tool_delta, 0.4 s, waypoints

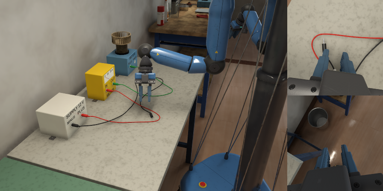R 586 559 1781, -16 87 47, 95 0 32, 28. L 0 648 1105, -2 89 -46, -100 0 4, 28. Base. Camera 733, -1 49 87, 100 1 0

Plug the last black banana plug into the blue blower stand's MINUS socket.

R500500500 L484478496509498484500 B500500500
